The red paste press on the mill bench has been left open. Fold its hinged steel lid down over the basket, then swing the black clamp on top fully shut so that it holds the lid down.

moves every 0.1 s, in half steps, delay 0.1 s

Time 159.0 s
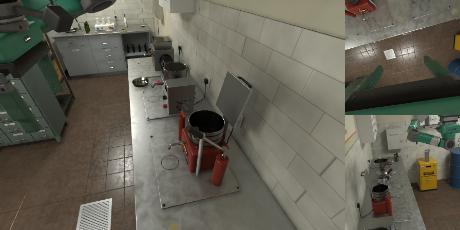C538 R440544316500600500518500402110e444503401

hold
B505500500
B518500500
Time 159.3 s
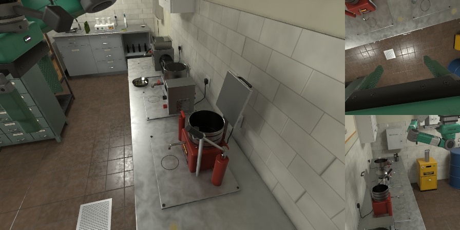C538 R441544316500600500518500402110e445503401

B533501500
B546502500
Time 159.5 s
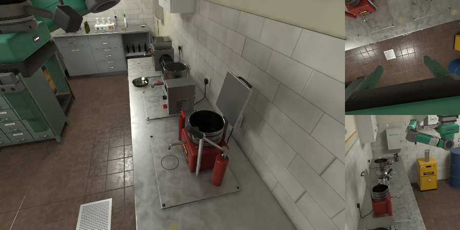C538 R447544318500600500518500402110e451503402

B551501499
B550501499
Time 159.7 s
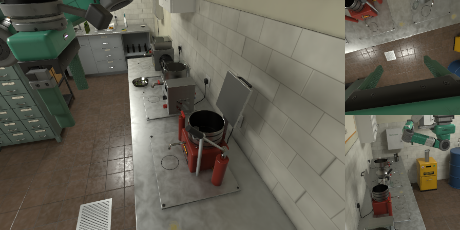C538 R458544320500600500518500402110e462503404

B542501500
B524500500
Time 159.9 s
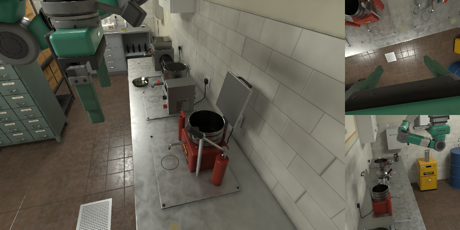C538 R468544322500600500518500402110e472503406

hold
hold
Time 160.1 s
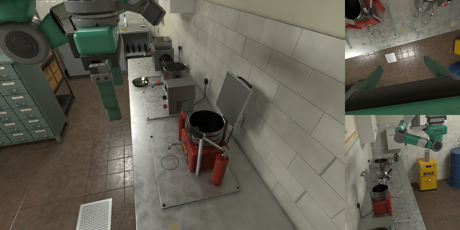C538 R470544322500600500518500402110e474503407

hold
hold
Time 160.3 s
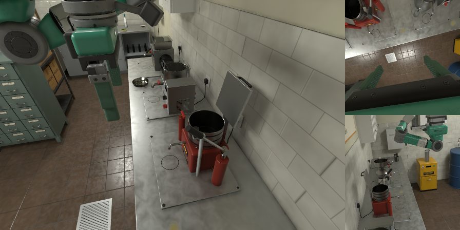C538 R470544322500600500518500402110e473503407

hold
hold
R518506514502506498495
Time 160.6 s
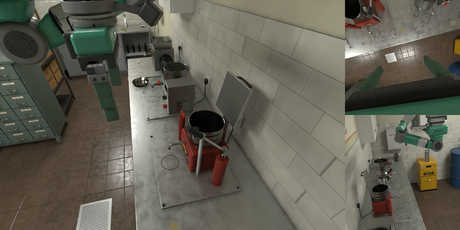C538 R470544322500600500518500402110e473503407

R538512530504514496486
R557520547506520494500
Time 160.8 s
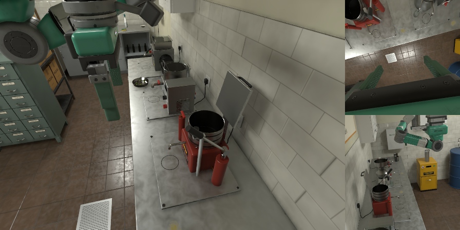C538 R473545324501600501515501401096e473505409

R573524559506526494491e492518546
R579526565508530494500e481494552
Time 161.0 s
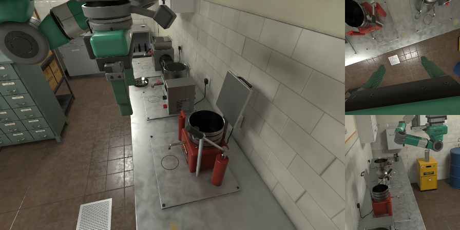C538 R479547330503600503506503400087e473507414

R581526569508530492491e479492550
R581524569508530492500e484508544
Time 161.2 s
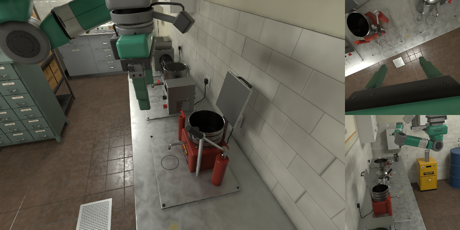C538 R488550337506600505495506400078e470506420

R581524567508530492491e488518540
R579524569510530492500
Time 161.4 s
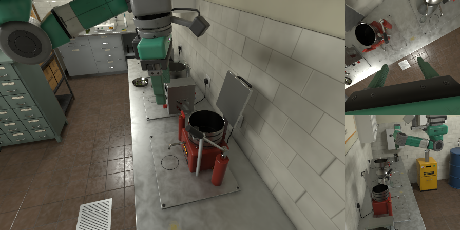C538 R497553345509599507484508402069e469508424

R579524571510530492490
R579524569508532492500
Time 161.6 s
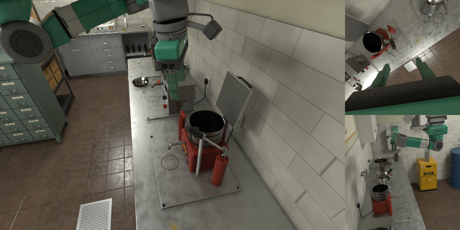C538 R505555352512599509473512405060e468511428

R579522571508532492491e486514530
R577522571510530492500e486508526
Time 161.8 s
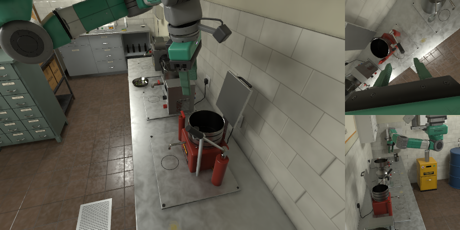C538 R514558360516598510461515409050e466513432

R577522573510530492490e486510526
R577522571510532492500e486514526
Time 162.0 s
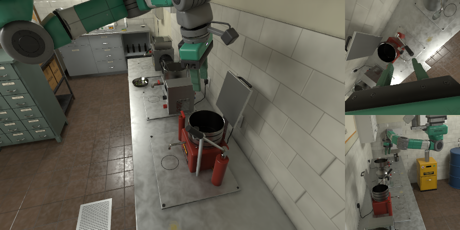C538 R522560368519597512452520415041e465514435

R577522573510532492491e488518524
R575522573510532492500e488516522
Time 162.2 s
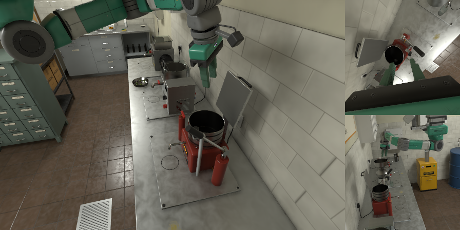C538 R530563376523596513442524422031e464516437

R575522573510532492489e490514518
R575520573510532490500e492516516
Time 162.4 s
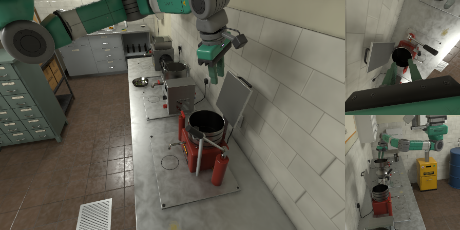C538 R538565384527595513434528430021e463517439

R575522575512532490500e494520514
R573522575512532490500e494518512
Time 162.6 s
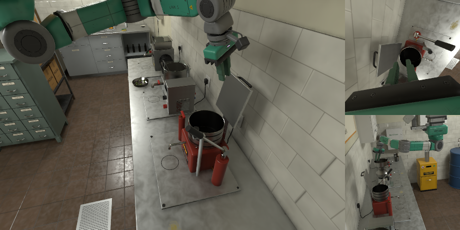C538 R547568392531594513427533440020e462520440

R573522575512534490500e494516510
R571522573512534490500
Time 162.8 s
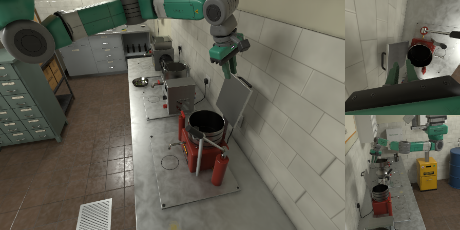C538 R554570400535593513421537451020e462521441

R571522573512532490500
R561520563510528490500
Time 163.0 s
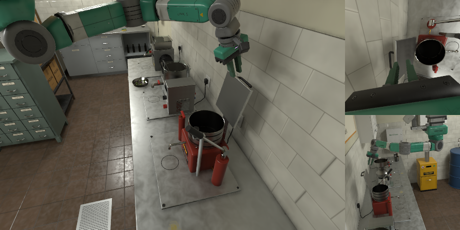C538 R562573409540591512417541463020e462524441

R551518553508524490500
R538512538506518492500
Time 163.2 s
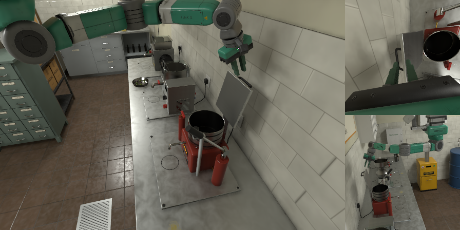C538 R568575416544589511415545473020e462527441

R526508526506514494500
R514504512
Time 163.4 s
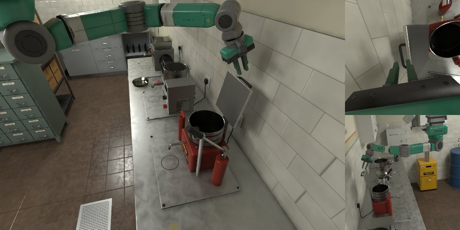C538 R572576419546588510414547480020e463528441

hold
hold
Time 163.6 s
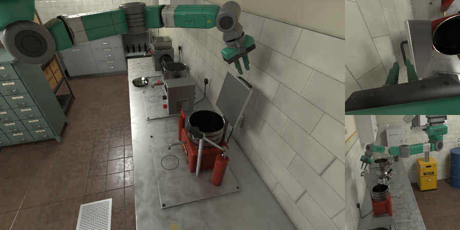C538 R573576421547588510414548482020e463528441

hold
R508512502498500508500
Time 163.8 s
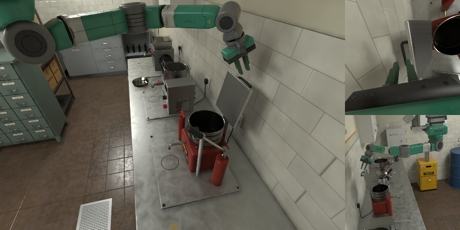C538 R573576420547587510414548482020e463528441

R516526504496500518500
R520540502494500522500
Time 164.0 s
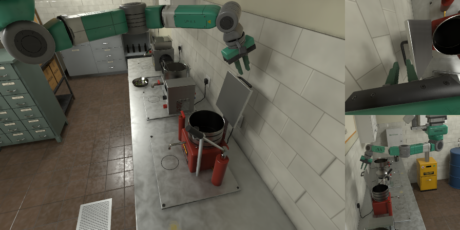C538 R574578421543590509412544481020e466530436

R520548502496500522500
R516544502498500516500
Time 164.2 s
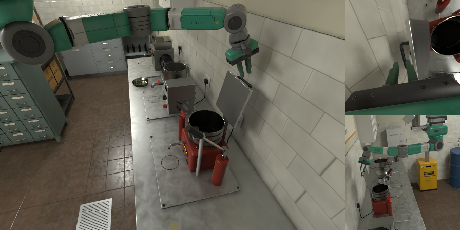C538 R576583421535593507409536481020e471532427

R510534502
R508528502500500502500
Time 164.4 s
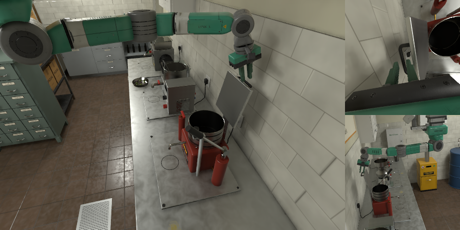C538 R578587421531595506407531480020e473534423

R506518502500500500495
R504510500500500500500
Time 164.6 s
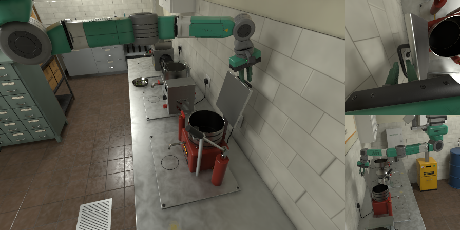C538 R579590422530595506407531480020e474535421

R500508500
R500504498
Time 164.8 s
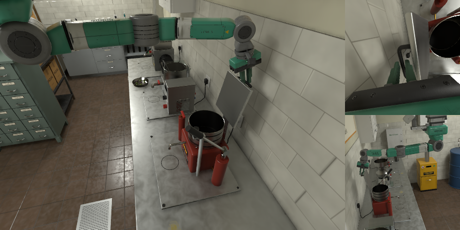C538 R579591422530595506407531481015e474535420

hold
hold
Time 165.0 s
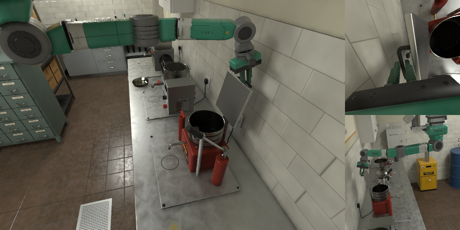C538 R579592422530595506407531481015e474535420

R500500500500500500493
hold
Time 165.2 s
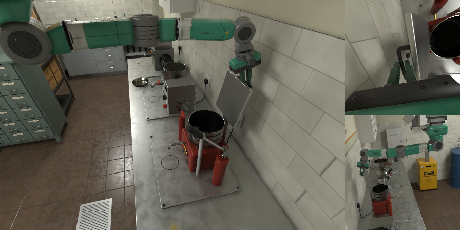C538 R579592422530595506407531481015e474535420

hold
hold
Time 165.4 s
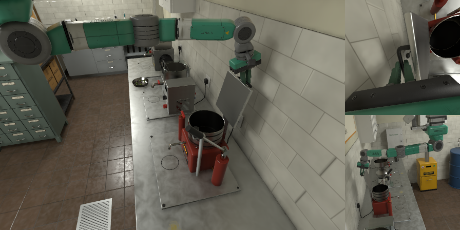C538 R579592422530595506407531481010e474535420

hold
R500500500500498500497
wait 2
R488494498500498498500e484488534
R474490494502498494500e467490568
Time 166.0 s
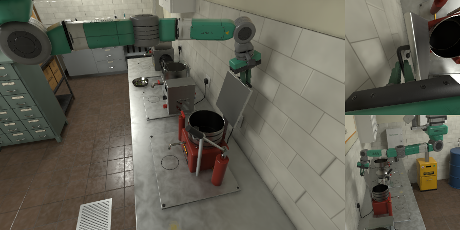C538 R578592422531595506407531481010e473534423

R456486492502498490500e451492593
R440486489502500486500e439490601
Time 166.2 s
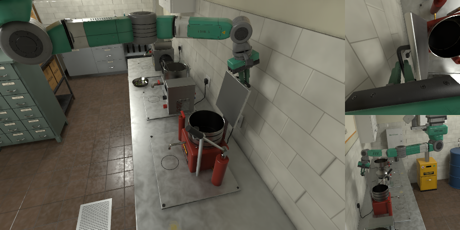C538 R575590421534594508408535481010e468534433

R420492485502500486500e429488599
R406498481500500486500e427494591
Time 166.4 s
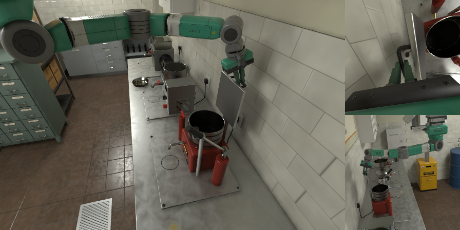C538 R568589419540591509410541482010e460532444

R400512479500500488500e429502577
R402524481500498490500e435506563
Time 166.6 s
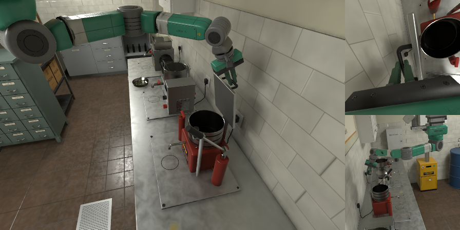C538 R557589417545589510413546483010e452532453

R406536481500498492500
R412546483500498494500
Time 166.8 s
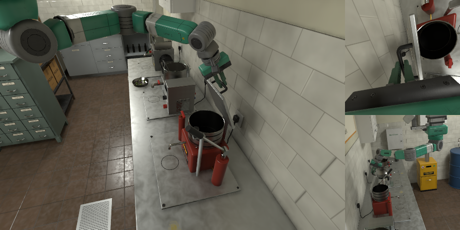C538 R546592415549587511415550483009e445533458

R416560483498500496500
R422570485498500498500
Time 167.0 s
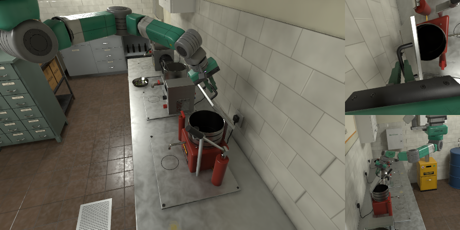C538 R537597413551585512417553484010e440537462

R432580487e466544516
R442582489498498502500e474540510
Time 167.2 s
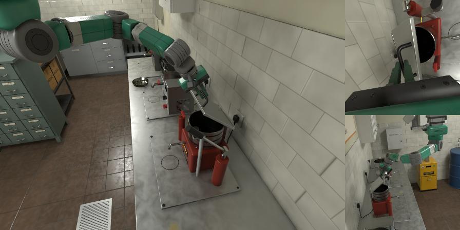C538 R529605411552584511417554484009e436542464

R456578492
R466570494498500504500
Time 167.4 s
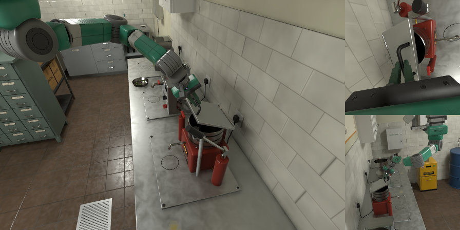C538 R523614410552585511417553483010e434546465

R478556496498498504500
R486540498498498504500
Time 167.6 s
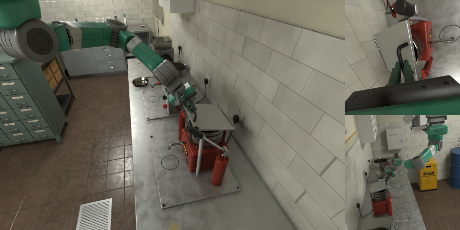C538 R520621409551585511417553483009e433551464

R490526498498500504500
R492520500498500504500
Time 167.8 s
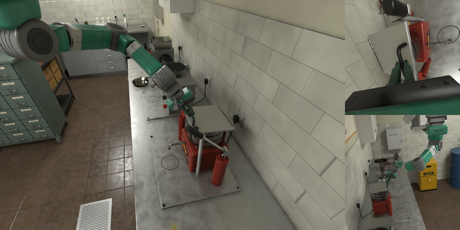C538 R519625409551586511416552483010e432552464

R494514500
R494510500
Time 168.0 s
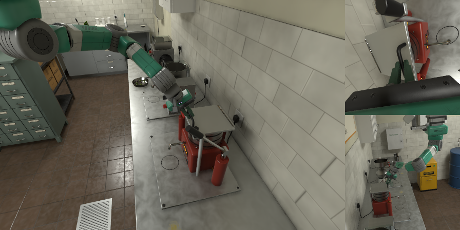C538 R519626409550586510416551483009e432553464

R494512500
hold
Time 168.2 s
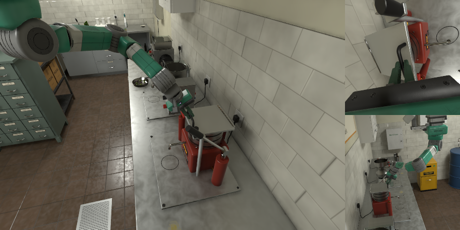C538 R519626409551586510416552483010e432553464

hold
R494512500498498504520
hold
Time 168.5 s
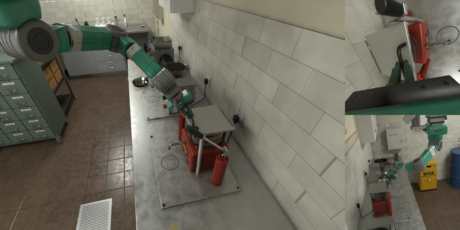C538 R519626409551586510416552483010e432553464

R500504500500500502500
hold
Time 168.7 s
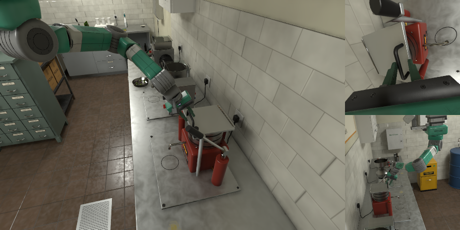C538 R518628409549586510416550482030e432554464

R496490500500500500506
R490476498498498500500
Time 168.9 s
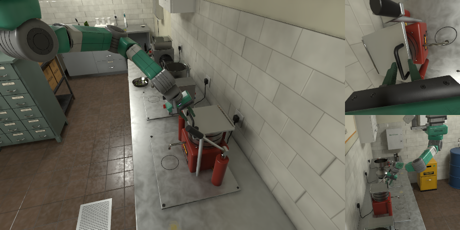C538 R518628409549586510415550482035e432553464

R486464492492494502505
R484462484480488504500
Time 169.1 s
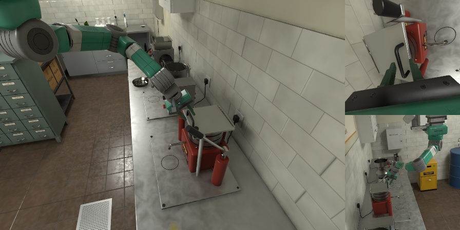C538 R516624408549587510416550481040e431552465

R486466478474484504504e482496510
R490474472472484504500e486508504
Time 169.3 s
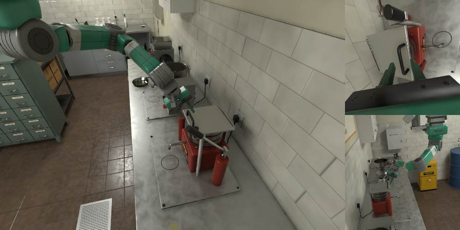C538 R514620406547588505416547472044e428552466

R496480464470484504500e490522498
R500486462470482504500e494526496
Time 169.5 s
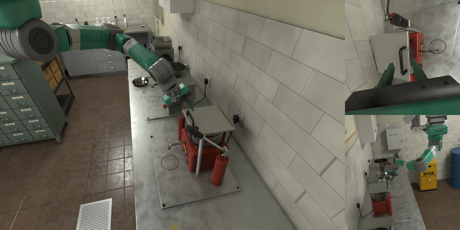C538 R514617403546589498418542462045e427554466

R504490460472482504503
R504492460472482504500
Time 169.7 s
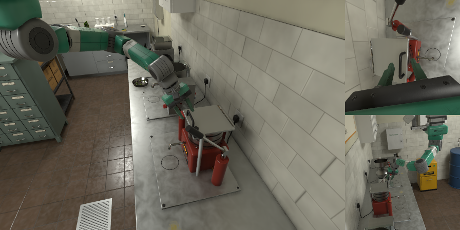C538 R514616399545589492420536452047e427557465

R506494458470482504500
R508498460472482502500
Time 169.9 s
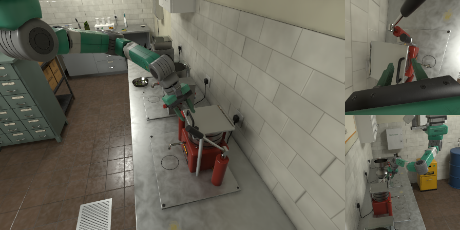C538 R514615394544588485423529443048e427561464

R510504460472482502500
R512508462472484504500
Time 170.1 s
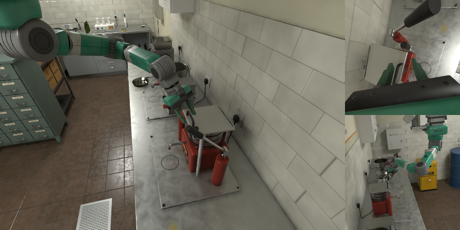C538 R515615390545587479427522435048e427565462

R516514464470484504500
R518522468470482502500
